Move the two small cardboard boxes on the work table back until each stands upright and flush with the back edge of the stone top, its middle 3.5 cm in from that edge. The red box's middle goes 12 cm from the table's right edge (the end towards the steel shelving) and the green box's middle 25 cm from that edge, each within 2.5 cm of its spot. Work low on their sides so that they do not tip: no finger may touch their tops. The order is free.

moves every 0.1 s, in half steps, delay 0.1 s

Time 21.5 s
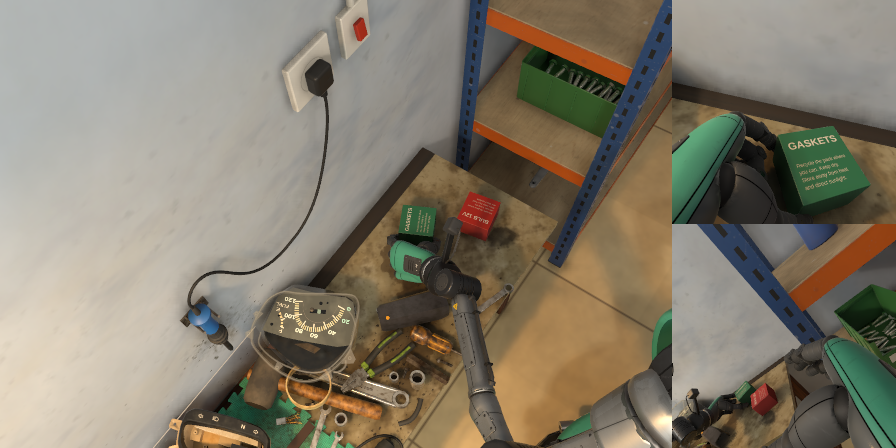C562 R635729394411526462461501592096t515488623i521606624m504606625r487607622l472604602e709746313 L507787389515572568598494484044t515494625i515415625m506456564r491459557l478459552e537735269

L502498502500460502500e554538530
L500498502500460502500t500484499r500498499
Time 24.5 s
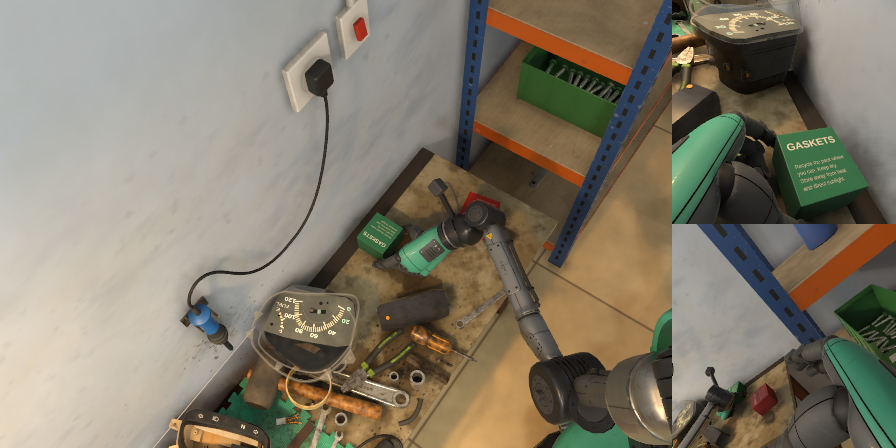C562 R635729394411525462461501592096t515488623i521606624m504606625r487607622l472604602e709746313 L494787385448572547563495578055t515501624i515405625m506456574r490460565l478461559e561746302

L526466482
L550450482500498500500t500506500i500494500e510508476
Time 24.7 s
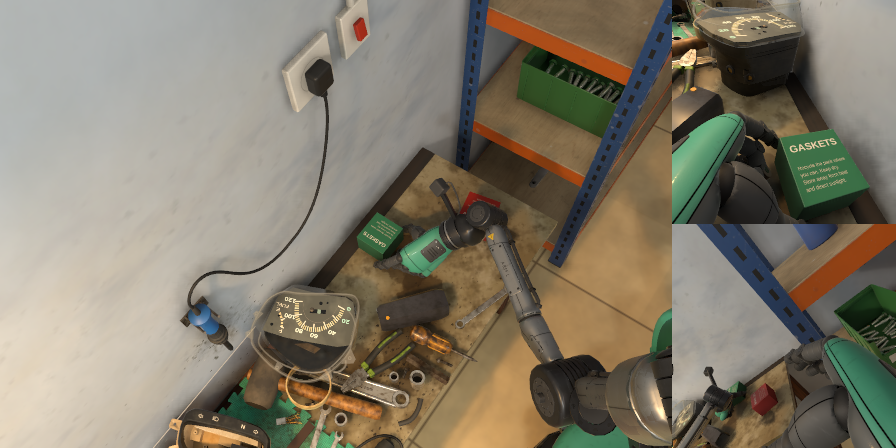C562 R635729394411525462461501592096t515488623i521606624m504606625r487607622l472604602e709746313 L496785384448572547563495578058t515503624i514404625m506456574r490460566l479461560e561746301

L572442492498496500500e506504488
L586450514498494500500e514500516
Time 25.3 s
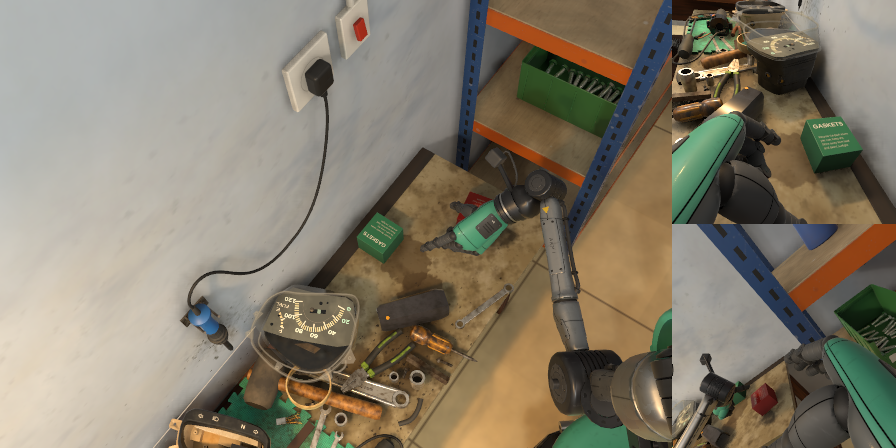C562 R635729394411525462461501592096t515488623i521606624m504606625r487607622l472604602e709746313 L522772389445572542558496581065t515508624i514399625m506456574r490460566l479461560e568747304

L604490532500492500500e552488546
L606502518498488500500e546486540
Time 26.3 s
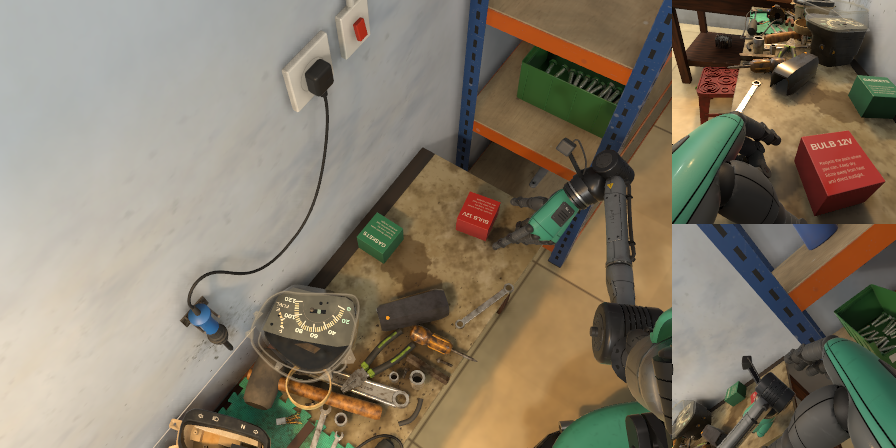C562 R635729394411526462461501592096t515488623i521606624m504606625r487607622l472604602e709747313 L553784393438572530543500590065t515508624i515399625m506456574r490460566l479461560e585742320

hold
Lt500499500i500501500
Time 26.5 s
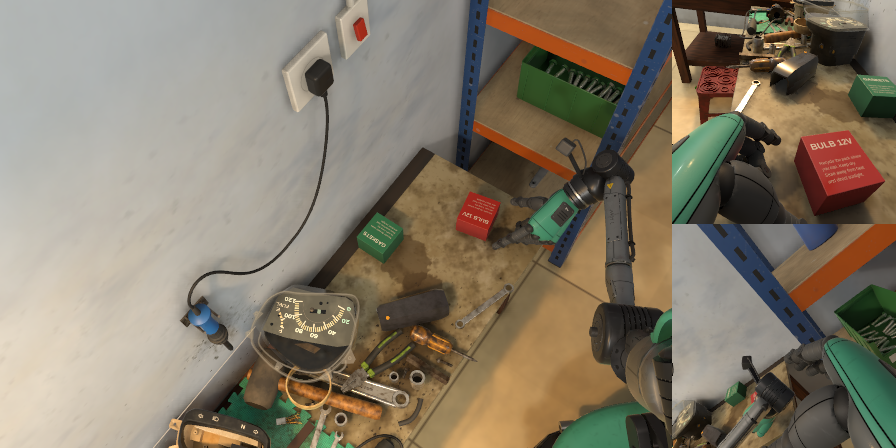C562 R635729394411525462461501592096t515488623i521606624m504606625r487607622l472604602e709747313 L553784393438572530543500590065t515508624i515399625m506456574r490460566l479461560e585742320

L490504502504504498500t500496501i500505501r500500499e486502494
L478510504506506496500t500499500i500502500r500499500e472506490
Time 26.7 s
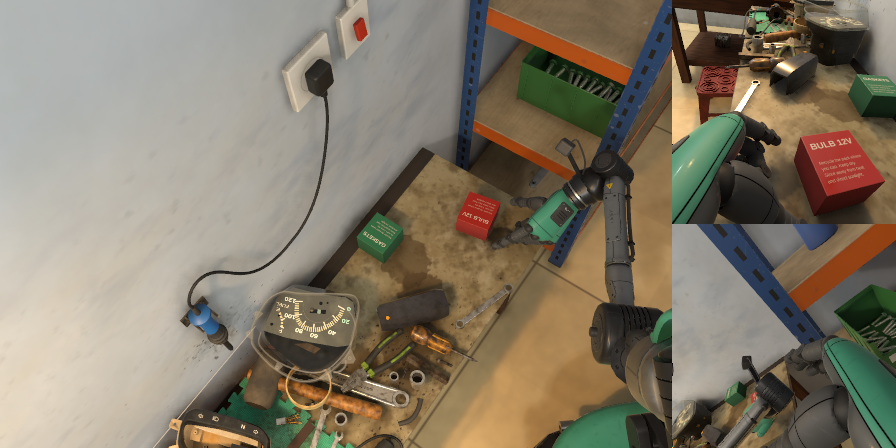C562 R635729394411525462461501592096t515488623i521606624m504606625r487607622l472604602e709747313 L553784393438572530544500590064t515507624i515400625m506456574r490460566l479461560e585742320

L472514504506504494500t500497501i500504501r500500499e472504492
L474516506504502496500t500499500i500501500r500500501
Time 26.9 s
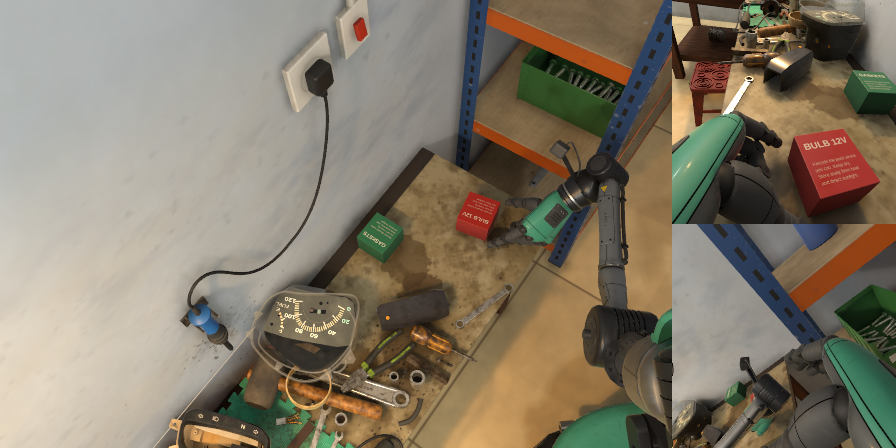C562 R635729394411525462461501592096t515488623i521606624m504606625r487607622l472604602e709746313 L550785394440573533546497589061t515505625i515402626m506456574r490460566l479461560e582742319

L476512510502502498500t500497500i500504500
L480510508t500498499
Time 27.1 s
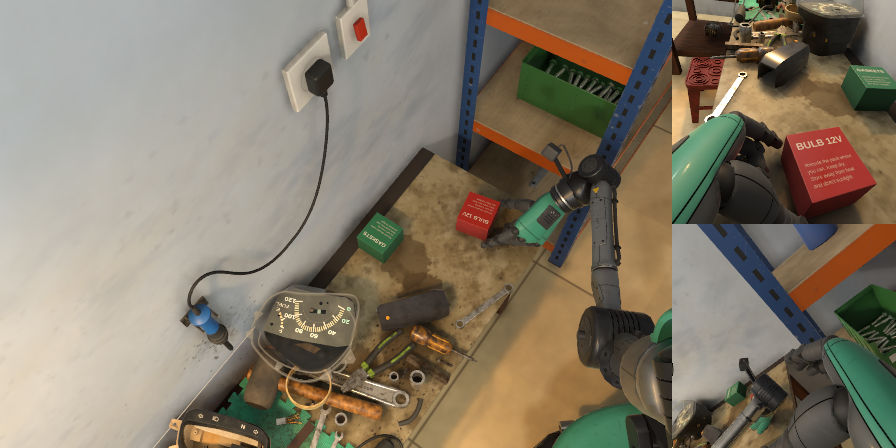C562 R635729394411526462461501592096t515488623i521606624m504606625r487607622l472604602e709746313 L547787395441573535546495589059t515504625i515404626m506456574r490460566l479461560e580742319

L488504506t500498499
Li500499500
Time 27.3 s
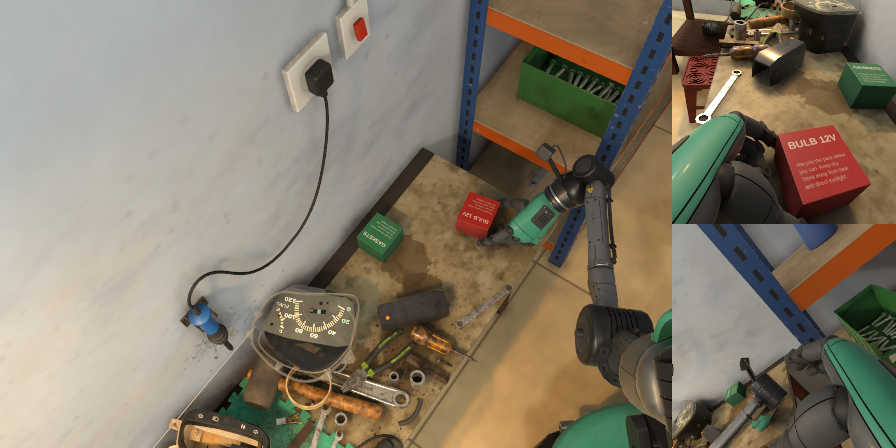C562 R635729394411525462461501592096t515488623i521606624m504606625r487607622l472604602e709746313 L545788396441573535546495588056t515502625i515406626m506456574r490460567l479461560e579742319

Lt500496501i500505501r500500499
Lt500498500i500501500
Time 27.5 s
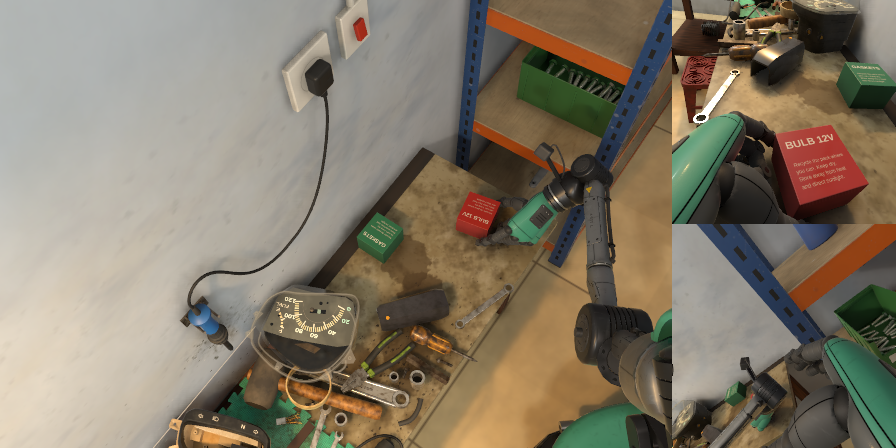C562 R635729394411525462461501592096t515488623i521606624m504606625r487607622l472604602e709746313 L545788396441573535546495588056t515502624i515406626m506456574r490460567l479461560e579742320

Lt500495500i500503500
Lt500497499
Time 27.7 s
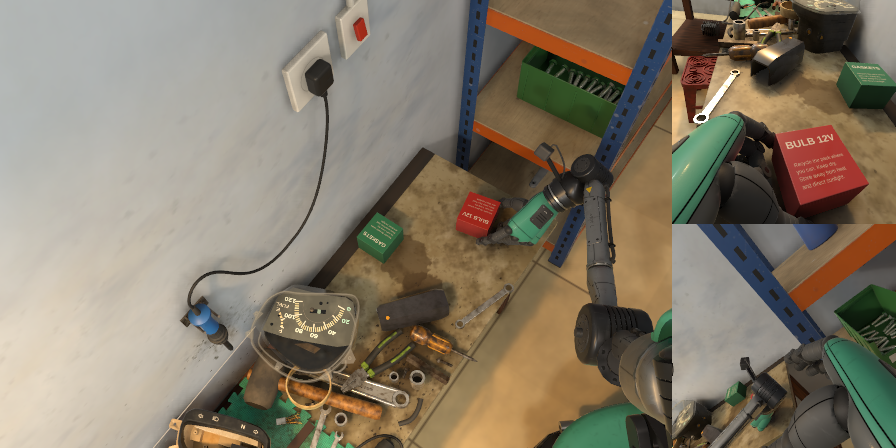C562 R635729394411525462461501592096t515488623i521606624m504606625r487607622l472604602e709746313 L545788396441573535546495588052t515499625i515408626m506456574r490460566l479461560e579742320

Lt500496500i500502500
Lt500495500i500502500
Lt500495500
Lt500495500i500502500
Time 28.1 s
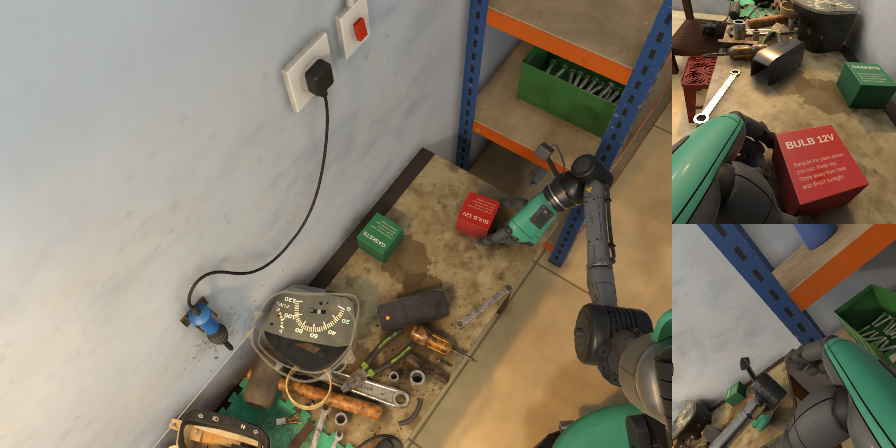C562 R635729394411525462461501592096t515488623i521606624m504606625r487607622l472604602e709746313 L545788396441573535546495588047t515495624i515410626m506456574r490460566l479461560e579742320

Lt500499500i500499500
Lt500495500i500505500m500500499r500500499l500500499
Lt501489500i501511500m500500497r500500497l501500497
L498498500t501486500i501514500
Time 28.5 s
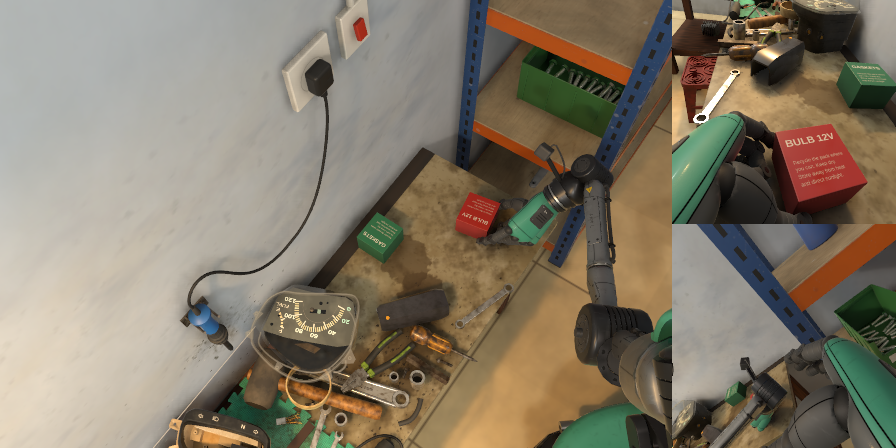C562 R635729394411525462461501592096t515488623i521606624m504606625r487607622l472604602e709746313 L545788396441573535546495588044t515493624i515411626m506456574r490460565l478461559e579742320

L484498506500504500500m500500497r500500497
L464498514500508500500t501485499i501514500m500500497r500500497l501500498
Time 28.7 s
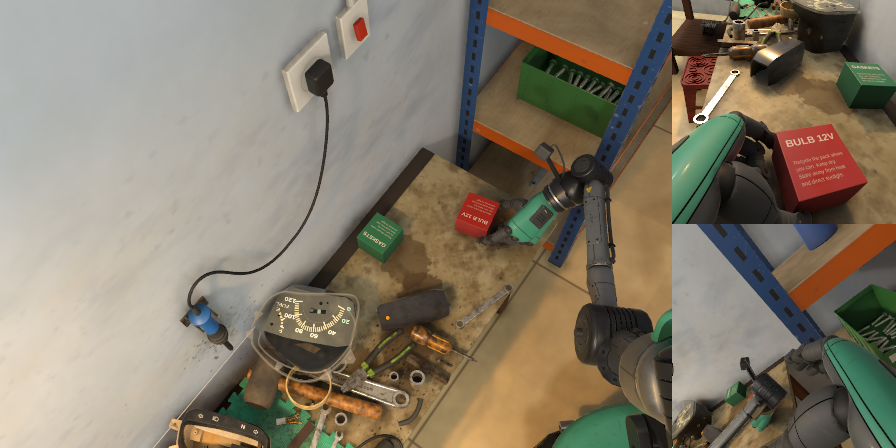C562 R635729394411525462461501592096t515488623i521606624m504606625r487607622l472604602e709746313 L545788396441573535547495588043t515491625i515412626m506456571r490460563l479461557e579742320

L442498524500512500500i501515500m500500497l500500498
L428498532500514500500m500500497r500500497l500500498
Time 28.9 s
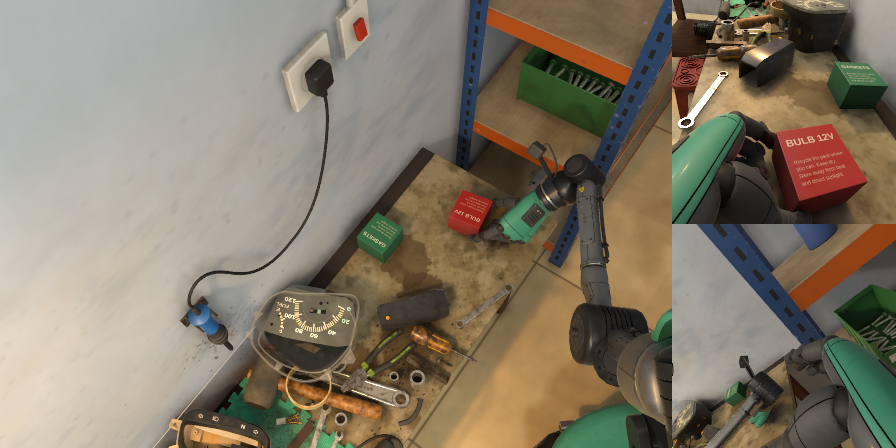C562 R635729394411525462461501592096t515488623i521606624m504606625r487607622l472604602e709746313 L540788398443573537550495587042t515491625i515412626m506456569r490460562l479461556e577741320

L418498536500516500500m500500497r500500497l500500498
L418498536500516500500
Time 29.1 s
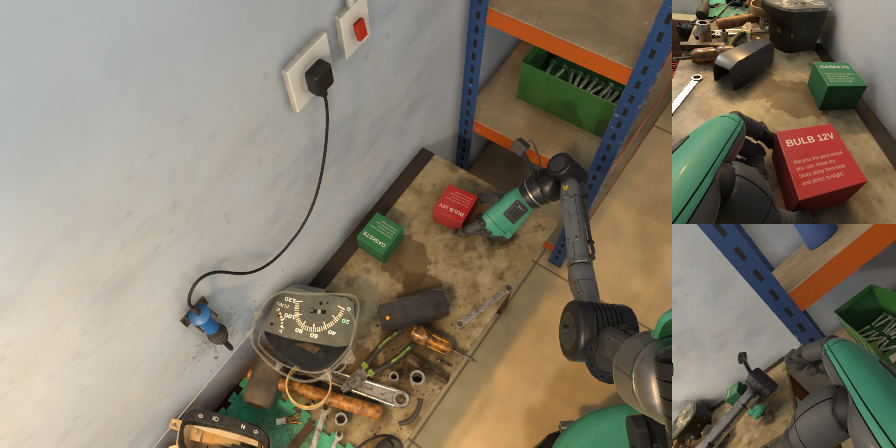C562 R635729394411525462461501592096t515488623i521606624m504606625r487607622l472604602e709746313 L532788402445573540554495584042t515491625i515412626m506456568r490460560l479461555e573740321

L426498532500514500500m500500497r500499498l500499498
L440498528502510498500
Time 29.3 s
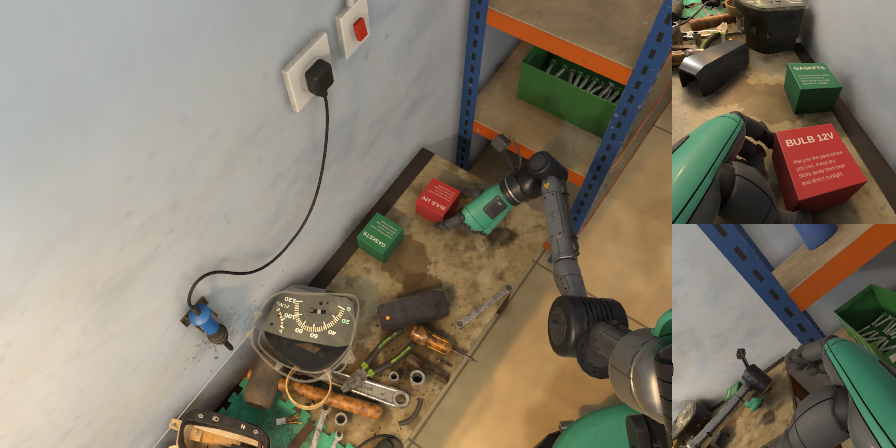C562 R635729394411525462461501592096t515488623i521606624m504606625r487607622l472604602e709746313 L524788406447573543559495581042t515491625i515412626m506456566r491460559l479461553e569739323

L456500520502506498500
L468500514500504500500t500490499i501511500m500499499r500499499
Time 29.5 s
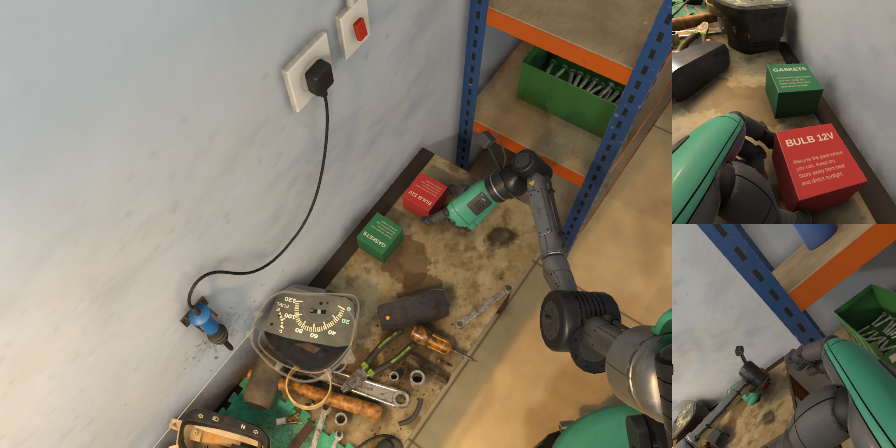C562 R635729394411526462461501592096t515488623i521606624m504606625r487607622l472604602e709746313 L518788409449573545561494579042t515491625i515412626m506456565r491459558l479460552e566737325

L482498508t500497500i500504500m500499500r499500500
Lt500501500i500499500m500500501r500501500
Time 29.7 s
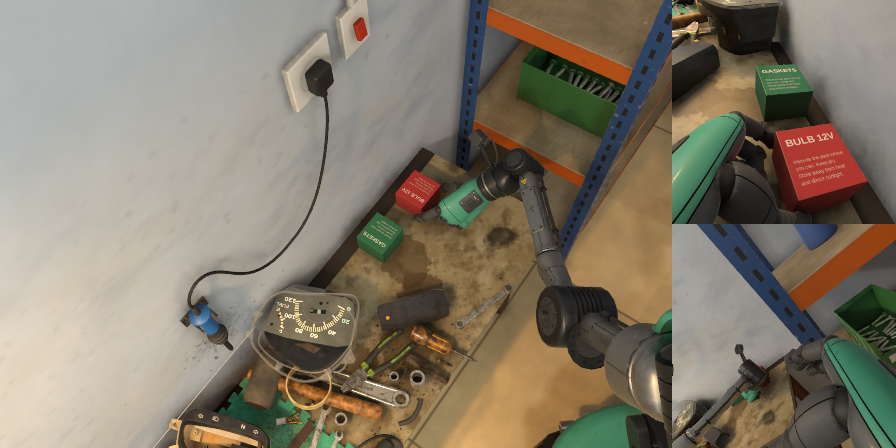C562 R635729394411525462461501592096t515488623i521606624m504606625r487607622l472604602e709746313 L515788410449573545562495578043t515491624i515412626m506456564r491459557l479460552e565736326

Lt500501500i500498500
Lt500501500i500498500
Lt500502500i500498500
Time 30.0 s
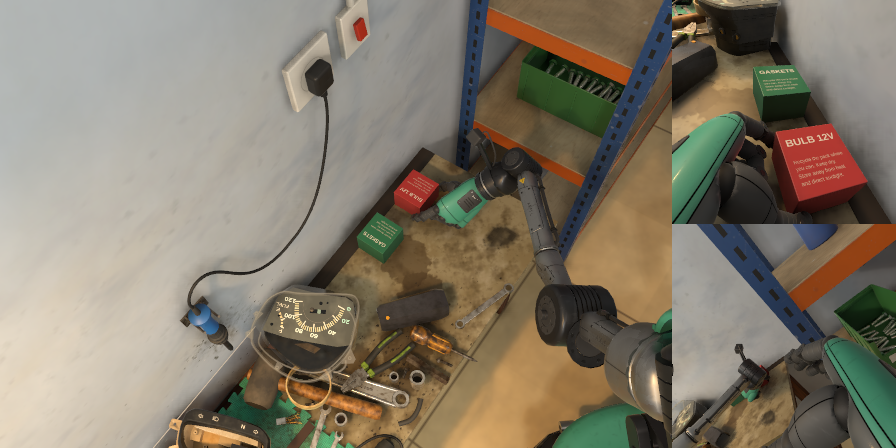C562 R635729394411525462461501592096t515488623i521606624m504606625r487607622l472604602e709746313 L515788410449573545562495578045t515493624i515410626m506456565r490460558l479460552e565735327

Lt500507500i500495500m500500501r500500502l500501501
Lt500508500i500495500m500501505r500500503l500501504
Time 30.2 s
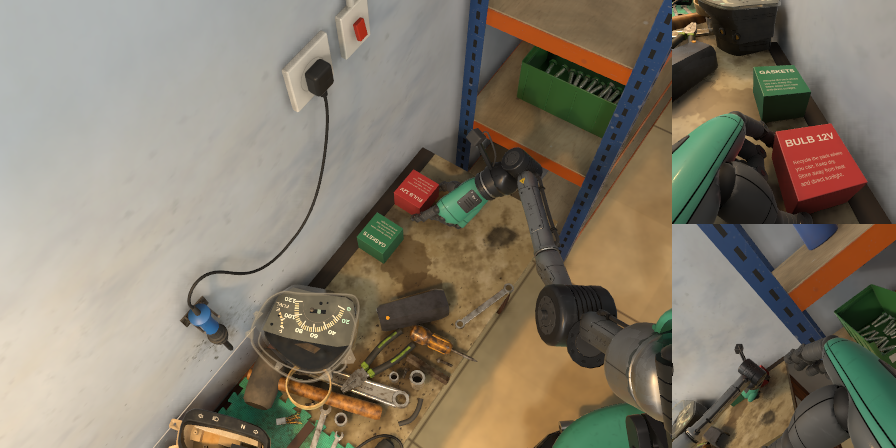C562 R635729394411525462461501592096t515488623i521606624m504606625r487607622l472604602e709746313 L515788410449573545562495578046t515493624i515409626m506456565r491460558l479460552e565735327

Lt500506500i500497500m500500506r500501504l500501503
Li500501500m500500506r499499505
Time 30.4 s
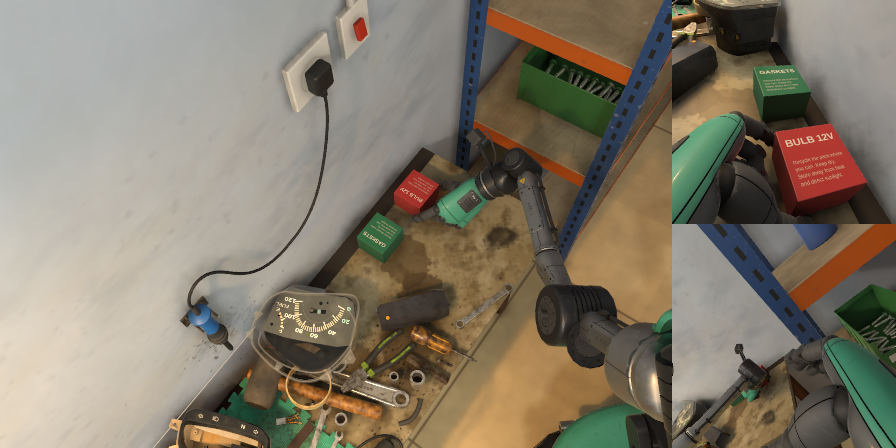C562 R635729394411525462461501592096t515488623i521606624m504606625r487607622l472604602e709746313 L515788410449573545562495578053t515498625i515405626m506456567r491460559l478460554e565735327

Lm500500504l500500502
Li500501500m500500503r500499503
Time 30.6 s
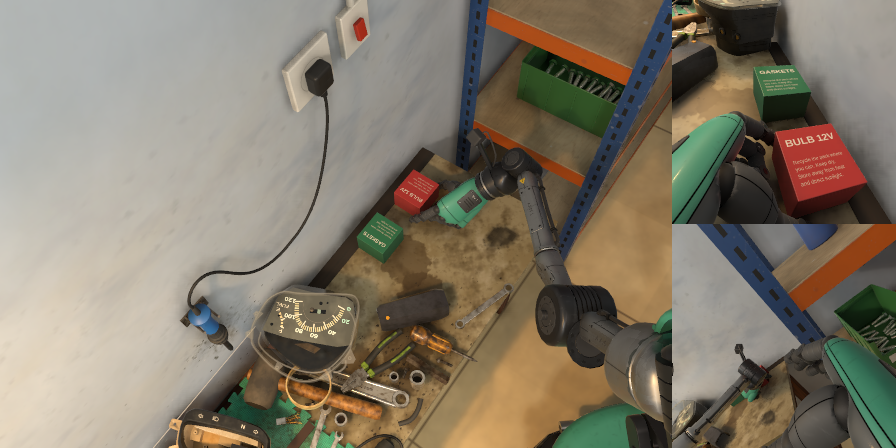C562 R635729394411525462461501592096t515488623i521606624m504606625r487607622l472604602e709746313 L515788410449573545562495578056t515501624i515404626m506456571r490461562l478461555e565735327

Lr500500502
Lr500500502l501500502
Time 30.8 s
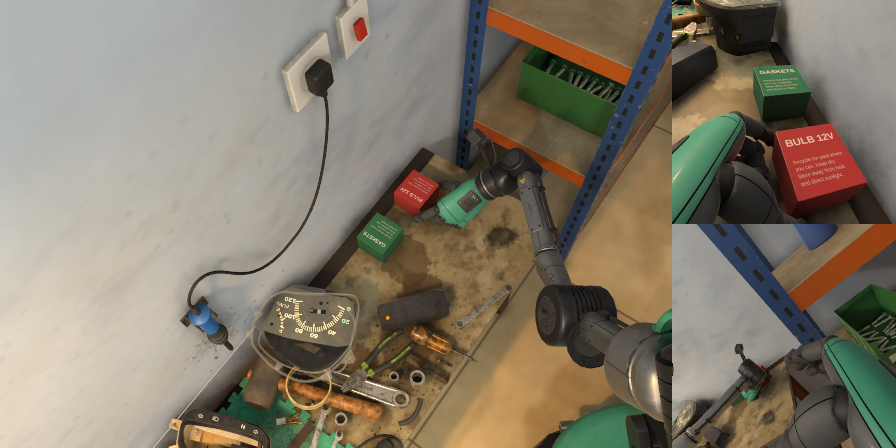C562 R635729394411525462461501592096t515488623i521606624m504606625r487607622l472604602e709746313 L515788410449573545562495578055t515501624i515406626m506456574r490460565l478461557e565735327

hold
L502496498t500503500i500497500
L510484490l500500501
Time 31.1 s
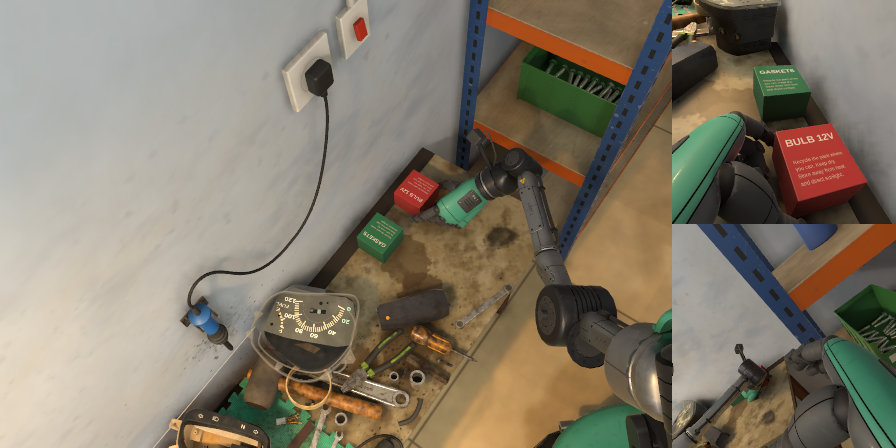C562 R635729394411525462461501592096t515488623i521606624m504606625r487607622l472604602e709746313 L515788410449573545562495578055t515501624i515405626m506456574r490460566l479461559e565735327

L522466480t500503500i500497500
L538446466502504506500t500505500i500496500e494530448
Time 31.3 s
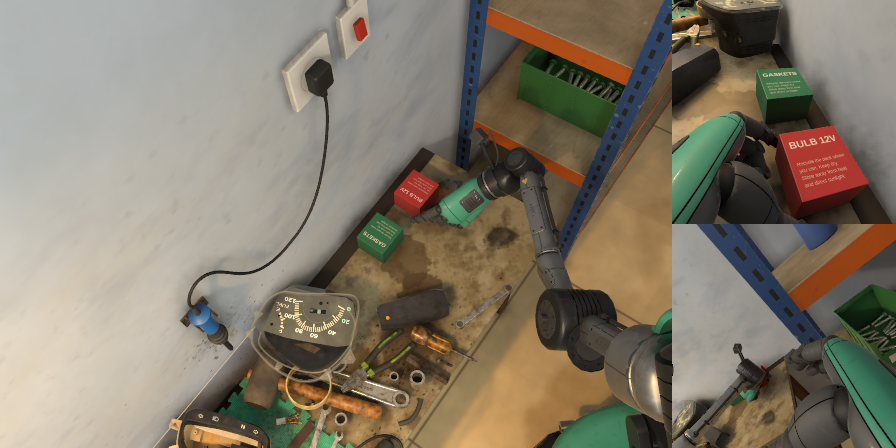C562 R635729394411525462461501592096t515488623i521606624m504606625r487607622l472604602e709746313 L516786409449573545562495578059t515504624i515403626m506456574r490459566l479461559e565736325

L550432456504508510500t500503500e492534434
L554426450504510514500t500506499i500495499e492532432
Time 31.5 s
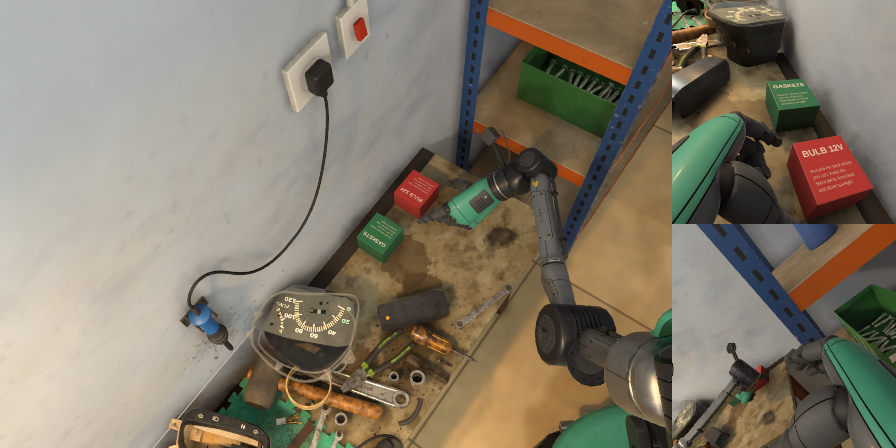C562 R635729394411525462461501592096t515488623i521606624m504606625r487607622l472604602e709746313 L521779405448572547564496577064t515507624i515400625m506456574r490460566l478461559e564739320

L550428454504510514500t500502499i500498499
L540444464504510512500t500505499i500496499
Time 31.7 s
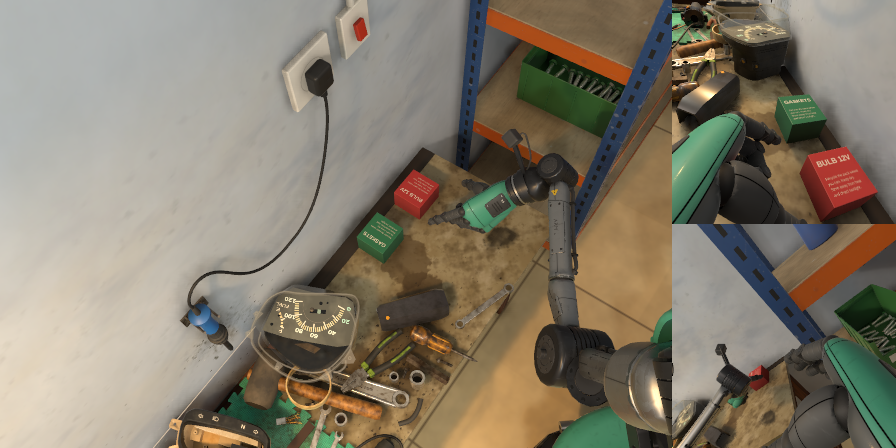C562 R635729394411525462461501592096t515488623i521606624m504606625r487607622l472604602e709746313 L526771400447568550567497574067t515509624i515397625m506456574r490460566l478461559e564743313

L528462474504506510500e504510470
L514480486e508506484
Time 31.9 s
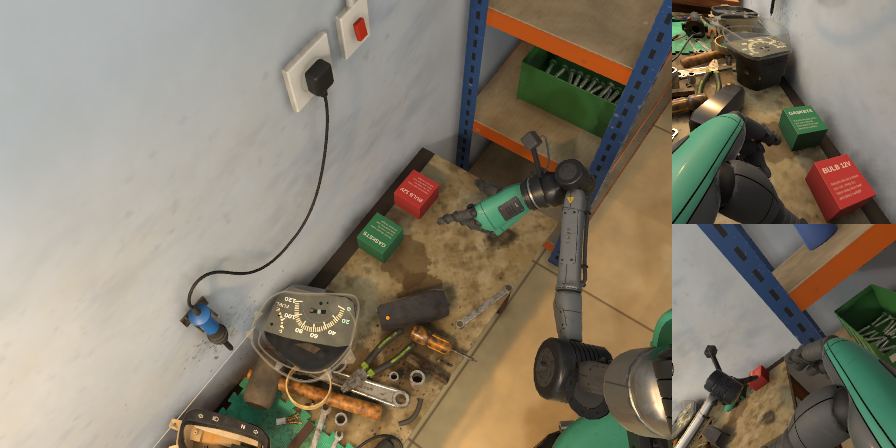C562 R635729394411525462461501592096t515488623i521606624m504606625r487607622l472604602e709746313 L530766396447566553570499572069t515511623i515398625m506456574r490460566l478461559e563745307

Le506502496
hold
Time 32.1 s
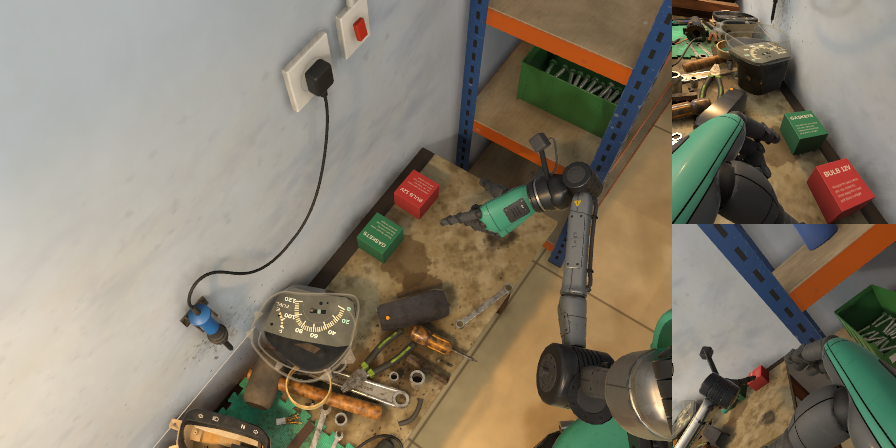C562 R635729394411525462461501592096t515488623i521606624m504606625r487607622l472604602e709746313 L531764395446564554570499572071t515512623i515396624m506456574r490460566l478461559e564746305

hold
hold
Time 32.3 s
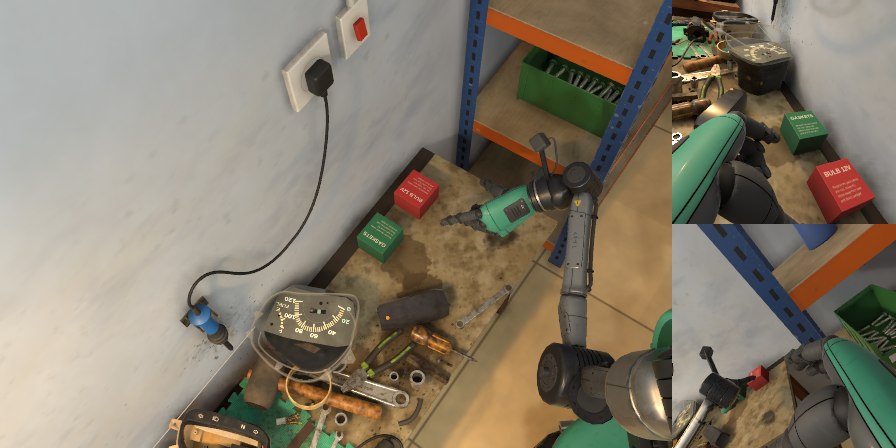C562 R635729394411525462461501592096t515488623i521606624m504606625r487607622l472604602e709746313 L531764395445564554570500572071t515512623i515396624m506456574r490460566l478461559e564746306

hold
hold
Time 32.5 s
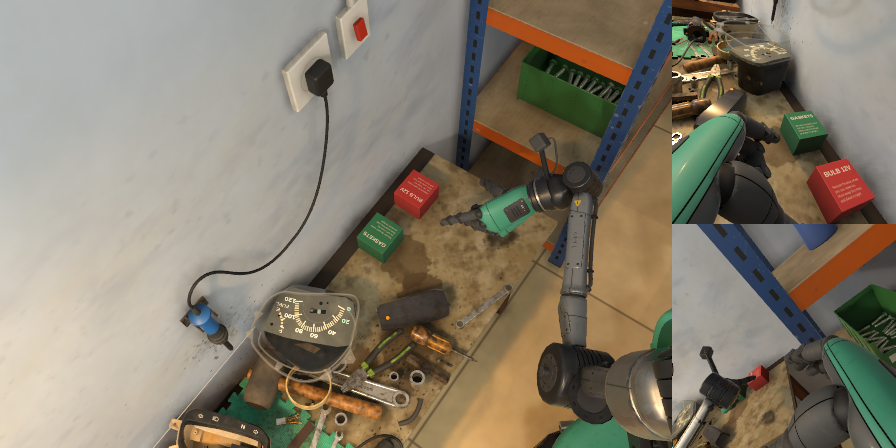C562 R635729394411525462461501592096t515488623i521606624m504606625r487607622l472604602e709746313 L531764395445564554570500572072t515513623i515396624m506456574r490460566l478461559e564746306

hold
hold
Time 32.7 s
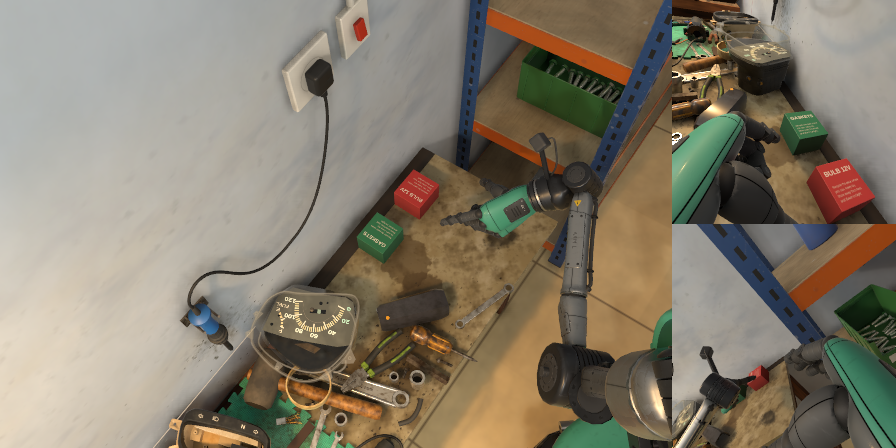C562 R635729394411525462461501592096t515488623i521606624m504606625r487607622l472604602e709746313 L531764395445564554570500572072t515513623i515396624m506456574r490460566l478461559e564746306

hold
hold
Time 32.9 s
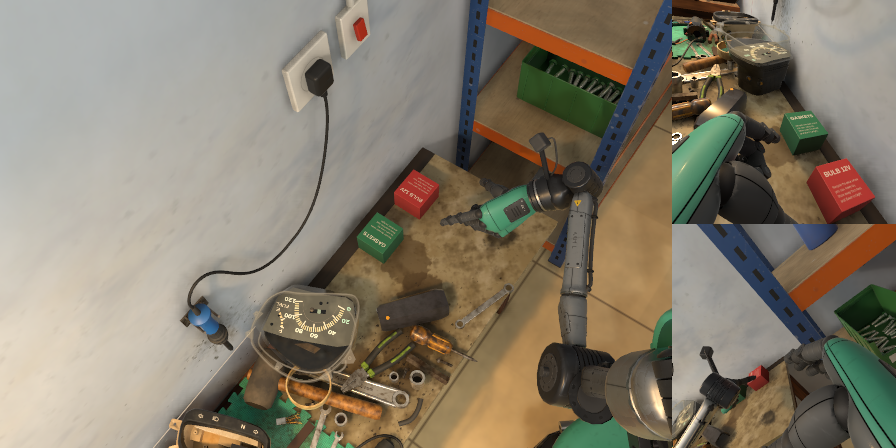C562 R635729394411525462461501592096t515488623i521606624m504606625r487607622l472604602e709746313 L531764395445564554570500572072t515513623i515396624m506456574r490460566l478461559e564746306

hold
hold
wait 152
done
